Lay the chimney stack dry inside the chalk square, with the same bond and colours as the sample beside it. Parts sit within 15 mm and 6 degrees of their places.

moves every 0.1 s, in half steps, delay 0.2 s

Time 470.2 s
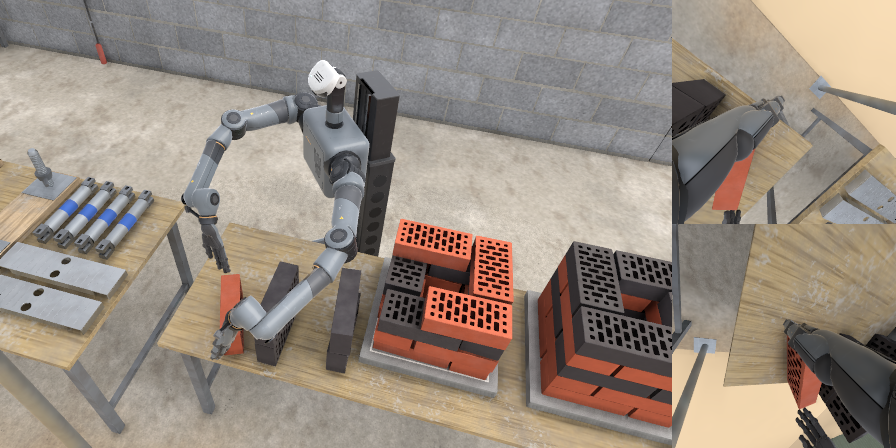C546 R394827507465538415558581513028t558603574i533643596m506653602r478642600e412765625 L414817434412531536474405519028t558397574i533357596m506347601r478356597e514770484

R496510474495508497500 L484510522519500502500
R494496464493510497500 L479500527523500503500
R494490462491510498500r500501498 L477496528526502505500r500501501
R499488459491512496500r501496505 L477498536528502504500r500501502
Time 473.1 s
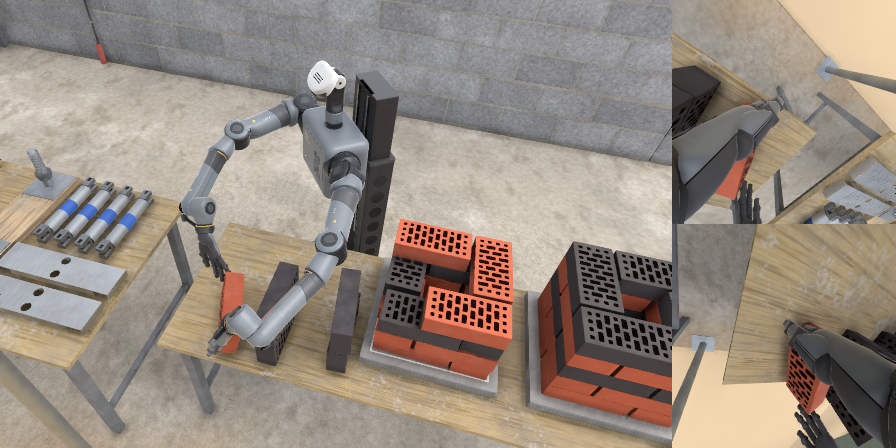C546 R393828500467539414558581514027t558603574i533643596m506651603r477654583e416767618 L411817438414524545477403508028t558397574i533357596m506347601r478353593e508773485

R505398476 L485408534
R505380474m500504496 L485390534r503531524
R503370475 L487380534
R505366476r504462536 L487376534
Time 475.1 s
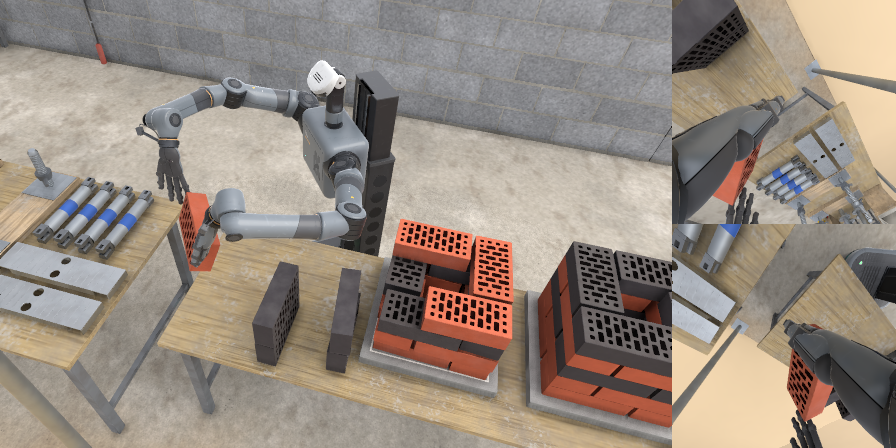C546 R365756530488528405514596526029t558603574i533643596m506654600r477655581e410736644 L396753479404524513476403506028t558397574i533357596m506347601r478355596e518743486

R470466548470496511500r504461537 L454486642523468509500
R474466549469494509500r504463537 L453486640523468511500
R476468550469494507500r505460539 L451484638521468514500e422478519
R476470550466492505500e498530562 L451484636521468514500
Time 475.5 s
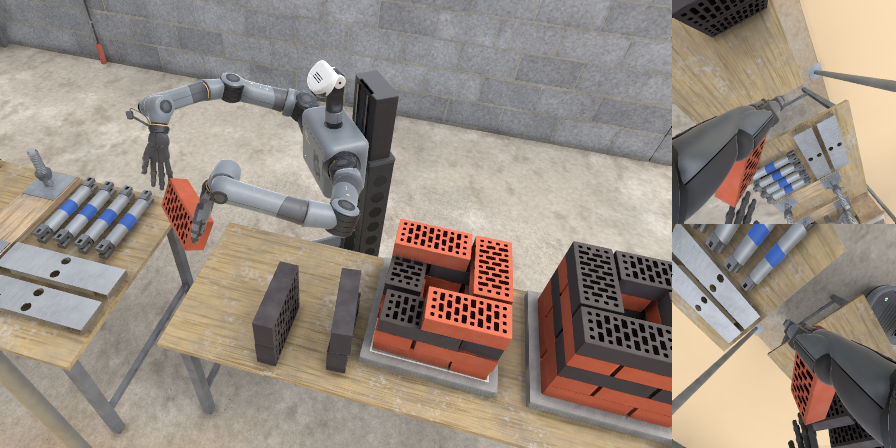C546 R353754547500520402492598520028t558603574i533643596m506653601r477655580e407741658 L389754502403526497474403505028t558397574i533357596m506347601r478355596e509741487

R479472552466492504500e499534558 L451484636521468514500
R479472552466492502500 L450486634520468516500
R481474551465490500500 L449486630520468516500
R479474554463488500500 L449484628520468518500
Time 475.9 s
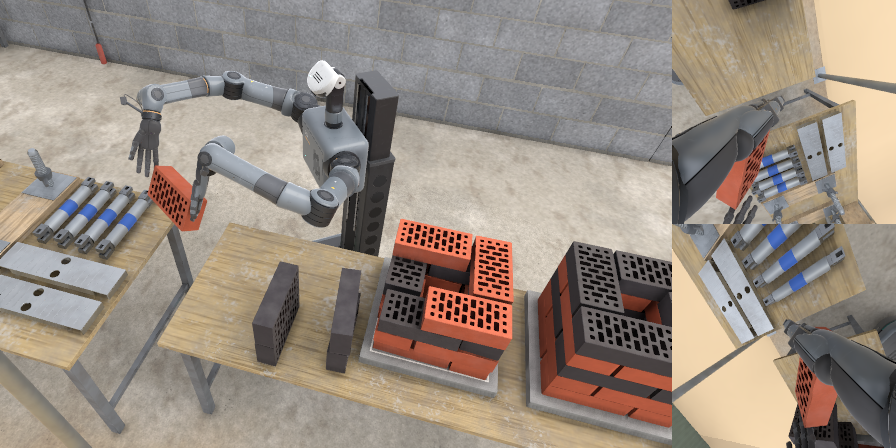C546 R344753562510512401476597510028t558603574i533643596m506653601r477656578e407746669 L382755522405527483473404503028t558397574i533357596m506347601r478355596e490735494

R480476556463488498500 L448484626518468518500
R483478551464490494500 L451486618518470518500
R487478542467490491500 L454486607518472518500
R496478528469490491500r504462541 L460484585517474521500
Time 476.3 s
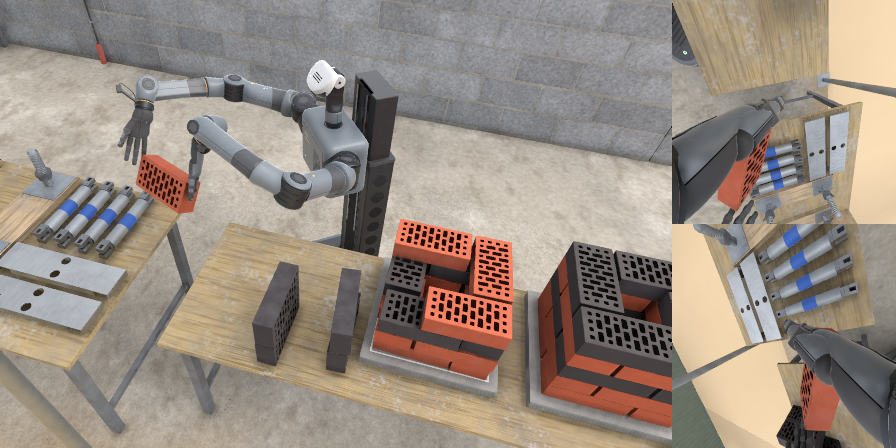C546 R333752581523502403463593494028t558603574i533643596m506653601r477657576e407753673 L373756544409528469471404501028t558397574i533357596m506347601r478355596e471731510

R505476511473492488500r505459542 L467484565517478523500
R515476493478496482500 L477482542517482523500
R525476476r505462541
L486478511
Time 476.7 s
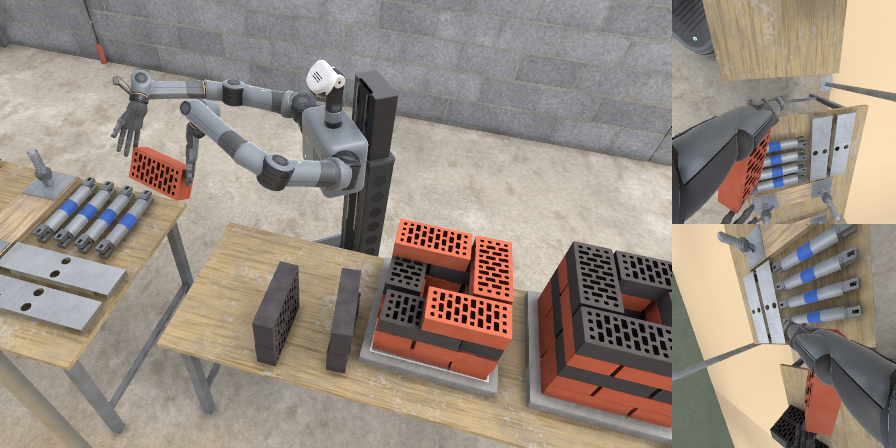C546 R326753593530496405458589483028t558603574i533643596m506653601r477657576e406756670 L368757559412528461469405499028t558397574i533357596m506347601r478355596e462729521

Rr505459542
Rr505462541
Rr505459542
Rr505462541
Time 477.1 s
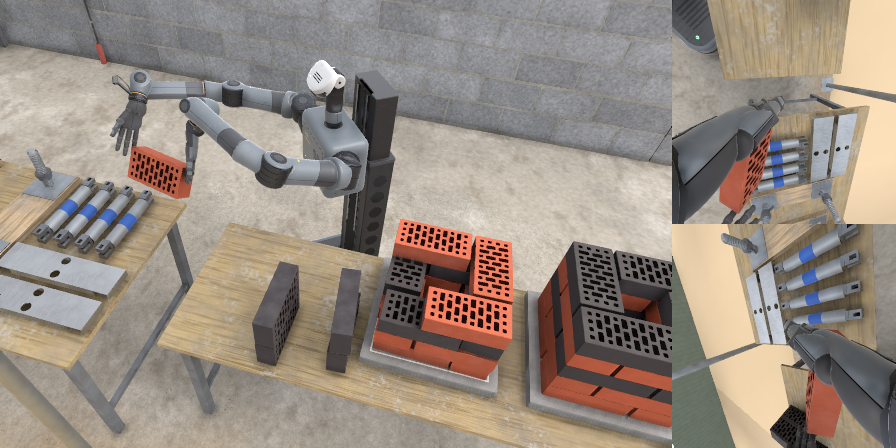C546 R326753593530495405457589482028t558603574i533643596m506653601r477657576e406756670 L368757559413529461469405499028t558397574i533357596m506347601r478355596e462729522

R532468470r505459542 L486474509
R532456470r505462541e502490508 L486460509e500480502
R532438470r505459542e501472506 L486442511e498462502
R532426470r505462541e501464504 L488430511e498454502
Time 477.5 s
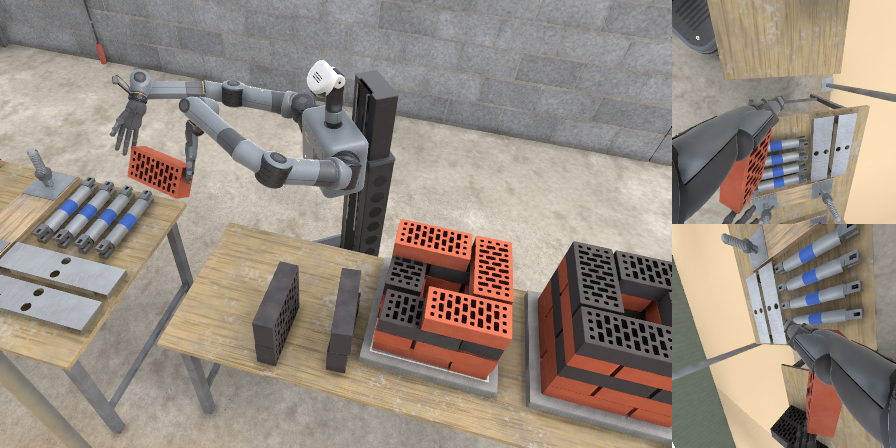C546 R326751593530495405458589482028t558603574i533643596m506653601r477657576e406754670 L368755559413529461469405499028t558397574i533357596m506347601r478355596e462728522

R532424470r505459542e500464500 L488430511e498456502
R530428471r505462541e500466502 L486432509e498456502
R530430469r505459542e501466504 L484434510e498456502
R530434471r505462541e501468504 L486438511e498458502
